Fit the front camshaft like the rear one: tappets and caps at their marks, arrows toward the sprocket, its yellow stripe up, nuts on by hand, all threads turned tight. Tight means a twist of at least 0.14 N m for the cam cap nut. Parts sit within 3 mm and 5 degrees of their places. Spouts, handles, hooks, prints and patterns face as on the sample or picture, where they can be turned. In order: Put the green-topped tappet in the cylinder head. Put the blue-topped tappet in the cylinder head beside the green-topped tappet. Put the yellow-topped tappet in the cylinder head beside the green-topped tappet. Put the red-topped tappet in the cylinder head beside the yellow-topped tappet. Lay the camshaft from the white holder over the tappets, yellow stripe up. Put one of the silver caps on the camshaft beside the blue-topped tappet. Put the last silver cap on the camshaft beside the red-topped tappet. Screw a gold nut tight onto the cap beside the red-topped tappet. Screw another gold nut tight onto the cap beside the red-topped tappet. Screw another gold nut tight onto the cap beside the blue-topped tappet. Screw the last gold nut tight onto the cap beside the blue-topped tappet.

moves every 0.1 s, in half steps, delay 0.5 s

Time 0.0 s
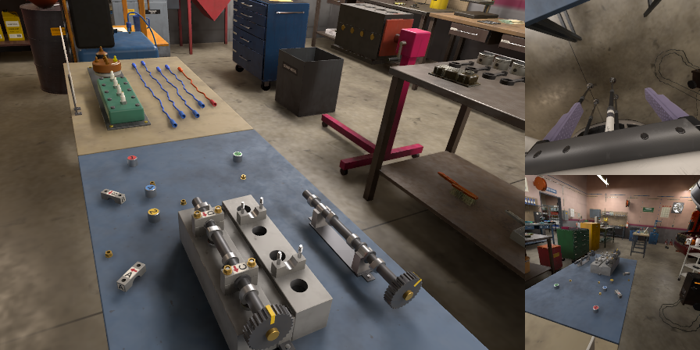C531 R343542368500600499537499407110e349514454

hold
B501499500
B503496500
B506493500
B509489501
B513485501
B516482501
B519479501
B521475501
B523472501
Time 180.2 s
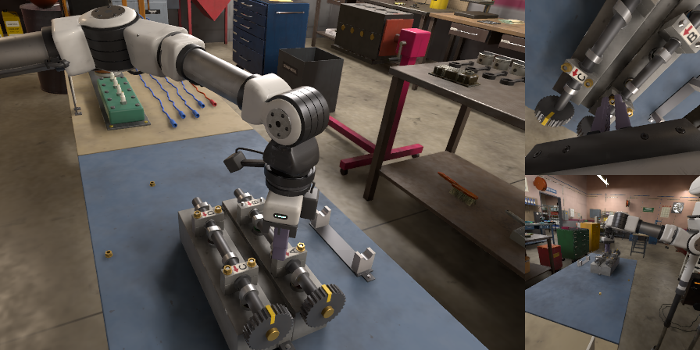C531 R511603362500600500541500591010e439537417

R500500500500612500500
R500500500499612501500
R500500500500612503500
R500500500501612501500
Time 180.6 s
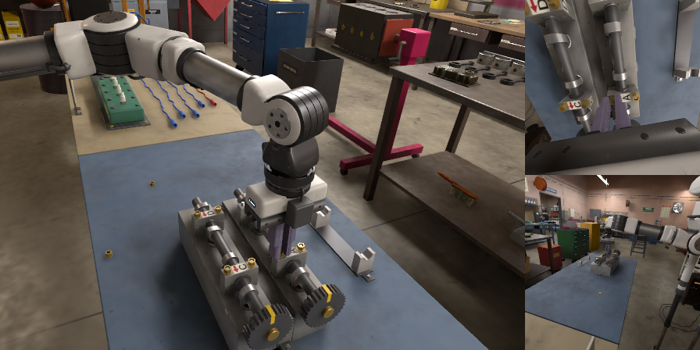C531 R511603363500600500595500531010e439539418

R500500500500612500500
R500500500500612500500
R500500500500610500500
R500500500500608500500
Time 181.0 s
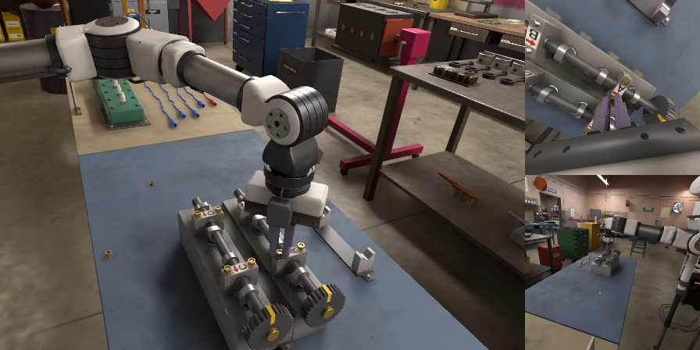C531 R511603363500600500587500450010e439541418

R500500500501594501500
R500500500501574501500
R500500500500544500500
hold
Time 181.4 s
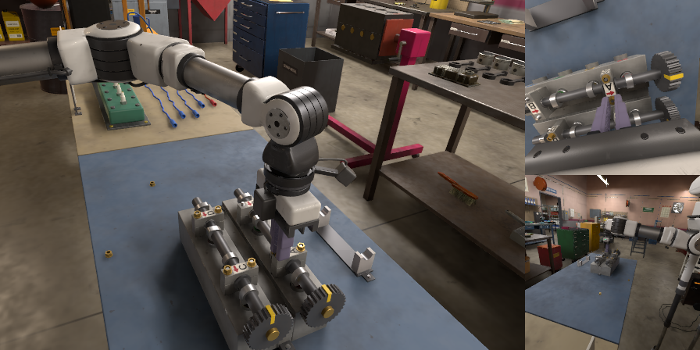C531 R511603363501600500521500402010e439542419

hold
hold
R500500500500524500500
R500500500500542500500
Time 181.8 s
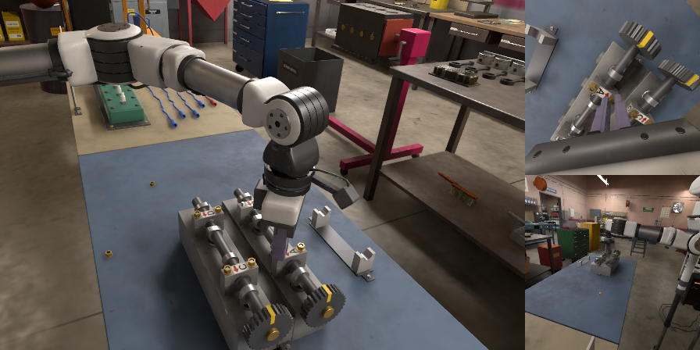C531 R511603362500600500468500405010e439543419

R500500500500532500500
R500500500500514500500
hold
hold
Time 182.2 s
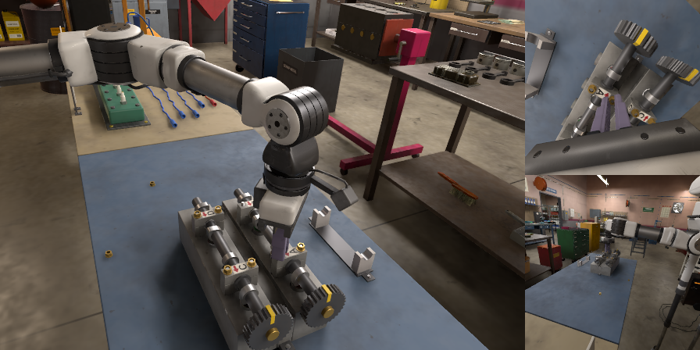C531 R511603362500600500462500408010e439543419

R500500500500502500510
R500500500500502500508
hold
hold
